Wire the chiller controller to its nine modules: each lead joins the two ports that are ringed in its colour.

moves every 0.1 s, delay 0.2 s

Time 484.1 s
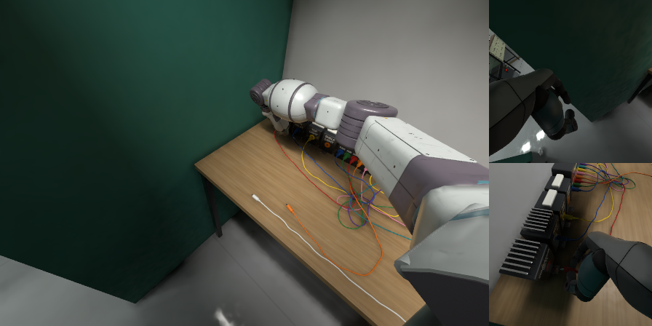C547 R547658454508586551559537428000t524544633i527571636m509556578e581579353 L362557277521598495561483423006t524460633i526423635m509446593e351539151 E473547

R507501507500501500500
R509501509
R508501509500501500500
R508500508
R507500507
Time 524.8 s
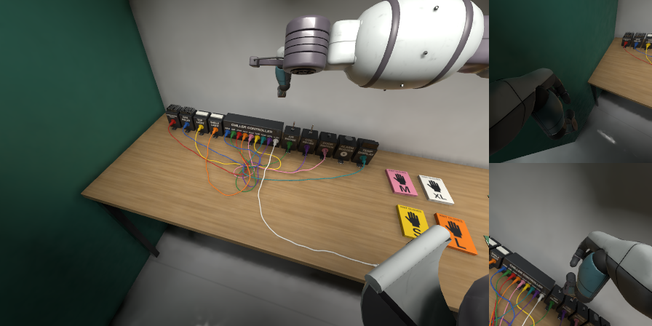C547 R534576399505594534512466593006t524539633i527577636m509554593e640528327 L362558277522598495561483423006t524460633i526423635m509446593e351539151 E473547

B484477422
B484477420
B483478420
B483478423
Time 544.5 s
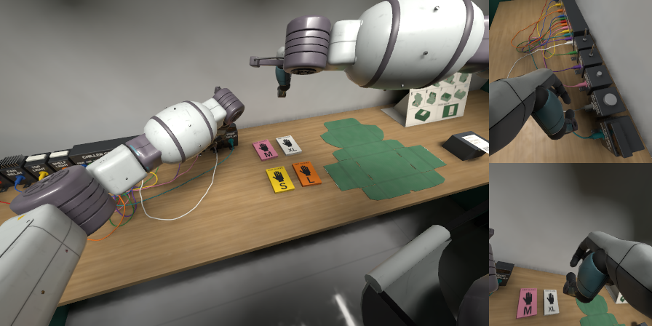C547 R534576399505594534512466593006t524539633i527577636m509554593e640528327 L471639403519586548587463531008t524462633i526421635m509445593e416584295 E473547

L467476465498512502500t499512503i498489503e449486476
L467475465498513502500t498512509i497490509e451485474
L468478465497513503500t496511514i497491513e454486472
L468476465497513503500t498509514i498491515e456485471
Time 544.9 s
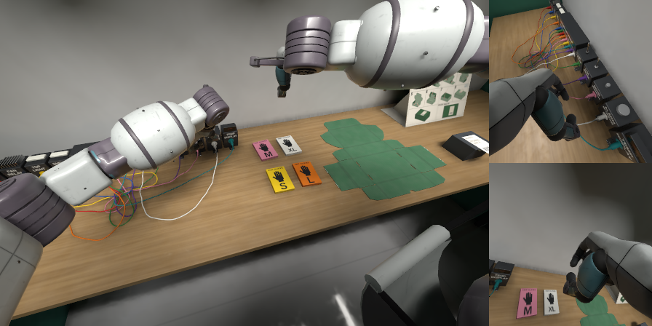C547 R534576400504594534512466593006t524539633i527577636m509554593e640528327 L460630390523587543592467518029t524476635i524407637m509445593e396580286 E473547

L468476465497513503500t501510511e458484470
L468477465497512502500t502510506i500489505e459483467
L468476465498512502500t502510503i500489502e462482466
L468476466498512502500t500511501i500488501e464482465
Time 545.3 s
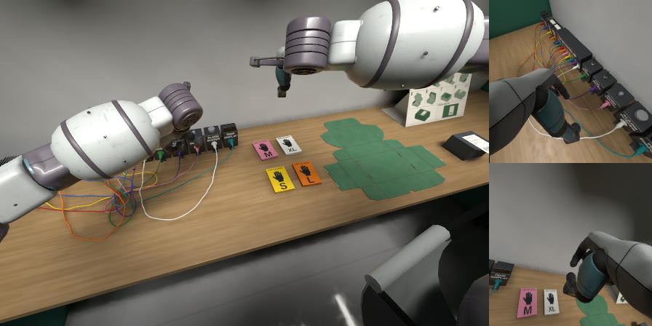C547 R534576399504594534512466593006t524539633i527577636m509554593e640528327 L447621375527590536596471502048t522489652i521396654m509445593e379573273 E473547

L474481472498511502500t499508500i500493500
L481485480498508502500
L491492490
hold
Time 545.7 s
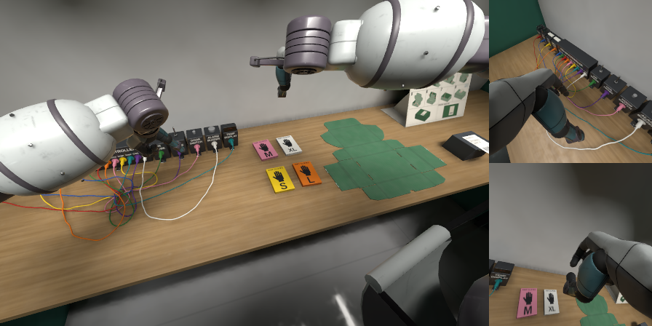C547 R534575399505594534512466593006t524539633i527577636m509554593e640528327 L436612363529591530596474487066t522501654i521383655m509445593e367567261 E473547

L500501500
hold
E502500
L500500500 E518500
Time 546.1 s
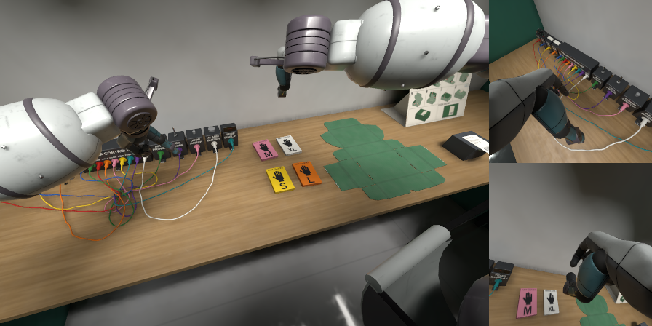C547 R534575399505594534512466593006t524539633i527577636m509554593e640528326 L434611360529592528596474486067t522501653i521382654m509445593e366567259 E473547

E548500
E582500
E606500
E612500
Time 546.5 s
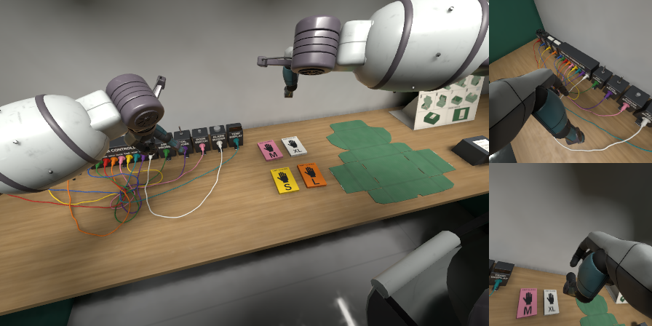C547 R550575396508594533521466591006t524539633i527577636m509554593e649528313 L447611367531592525594474477067t522501653i521382654m509445593e370567273 E479547

E597500
E565500
hold
hold
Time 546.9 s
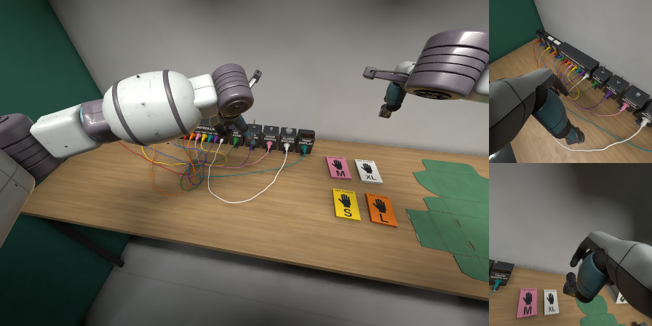C547 R616575361521594527558466574006t524539633i527577636m509554593e671528244 L511611378539592510575474439067t522501653i521382654m509445593e401567325 E504547

hold
hold
hold
hold
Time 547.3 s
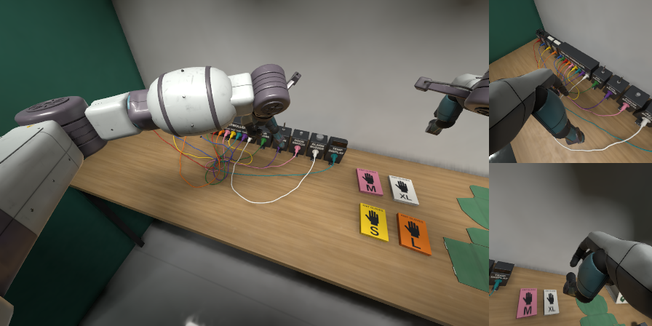C547 R626575352523594525563466569006t524539633i527577636m509554593e671528231 L522611377540592507570474434067t522501653i521382654m509445593e408567333 E508547

hold
hold
hold
hold
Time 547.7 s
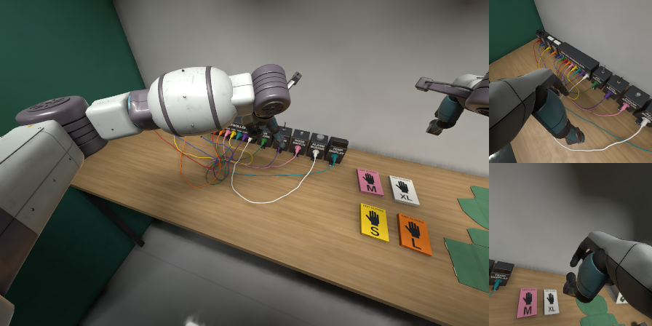C547 R626575351523594525564466569006t524539633i527577636m509554593e671528231 L522611377540592507570474434067t522501653i521382654m509445593e408567333 E508547

hold
hold
hold
hold
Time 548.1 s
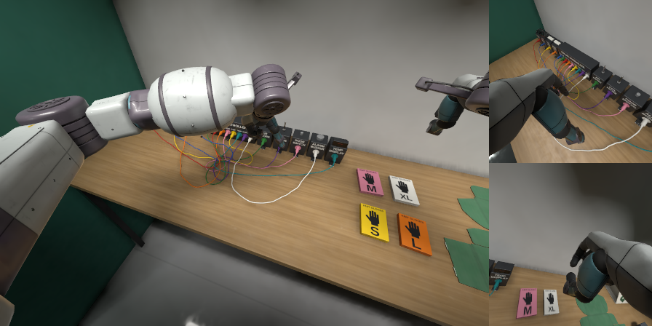C547 R626575351523594525564466569006t524539633i527577636m509554593e671528231 L522611377540592507570474434067t522501653i521382654m509445593e408567333 E508547

done
